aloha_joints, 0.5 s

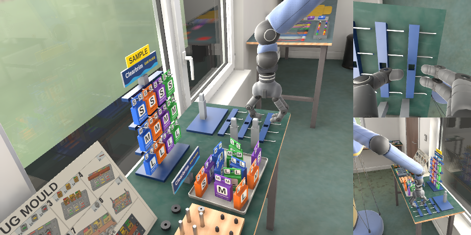R joints 81 54 -123 88 -51 -3 -66, 692 -500 45, -2 1 -100, -98 -17 2, 36, tips 0 -30 158, 15 29 160, -15 29 160. Torso joints 916. Base. Camera 325 494 692, 57 -65 -50, -80 -59 -13
[1.411, 0.936, -2.141, 1.529, -0.884, -0.053, -1.146, 0.24, 0.000, -0.030, 0.158, 0.015, 0.029, 0.160, -0.015, 0.029, 0.160, 0.916, 0.000, 0.000, 0.000]

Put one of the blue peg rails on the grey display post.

[1.351, 0.905, -2.138, 1.465, -0.837, -0.050, -1.167, 0.24, 0.000, -0.030, 0.159, 0.015, 0.029, 0.160, -0.015, 0.029, 0.161, 0.916, 0.000, 0.000, 0.000]
